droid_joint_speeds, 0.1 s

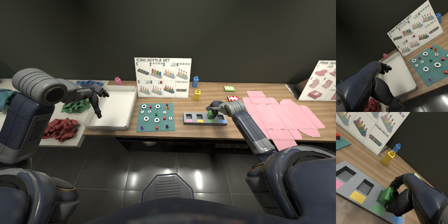R joints 78 42 -87 94 28 -59 21, 509 -336 89, 1 -3 -100, 99 -10 1, 37, tips 15 20 124, 24 73 125, 6 73 125, -10 43 56, -22 42 51. L joints 66 65 -60 122 55 -98 35, 441 262 319, 0 0 -100, -100 0 0, 96, tips 15 12 123, 21 -106 124, 4 -106 125, -13 -107 122, -28 -104 102. Torso joints 720. Base. Camera 105 -5 711, 57 -4 -82, -7 -100 0

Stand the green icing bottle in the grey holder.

[-0.01, 0.02, 0.03, 0.03, 0.02, -0.04, 0.00, 0.56, 0.000, -0.020, 0.002, -0.001, 0.026, 0.001, 0.000, 0.015, 0.002, 0.000, 0.000, 0.000, 0.000, 0.000, 0.000, 0.00, 0.00, 0.00, 0.00, 0.00, 0.00, 0.00, 0.00, 0.000, 0.000, 0.000, 0.000, 0.000, 0.000, 0.000, 0.000, 0.000, 0.000, 0.000, 0.000, 0.000, 0.000, 0.000, 0.000, 0.000, 0.000, 0.00]
